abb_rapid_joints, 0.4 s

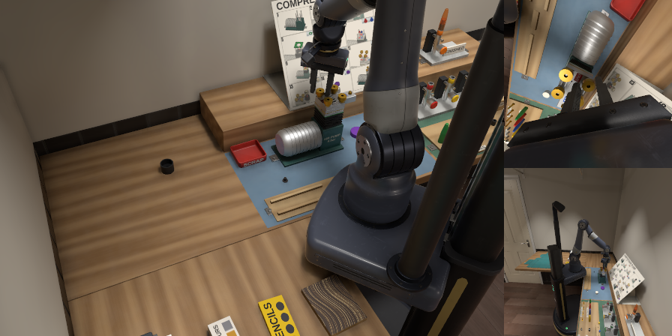R joints 46 20 108 0 52 -143, 299 -250 185, 1 0 -100, 99 11 1, 30. Torso joints 580. Base. Camera -31 794 964, 32 -63 -71, -89 -46 1
MoveAbsJ [46.5,20.2,107.6,0.3,51.8,-143.0], vmax, fine, tool0;
g_MoveTo 29.8;
Set_torso [580.5];
Set_base [0.0,0.0,0.0];

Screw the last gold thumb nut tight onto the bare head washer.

MoveAbsJ [46.5,20.4,107.3,0.5,52.1,-167.5], vmax, fine, tool0;
g_MoveTo 0.0;
Set_base [0.0,0.1,0.0];
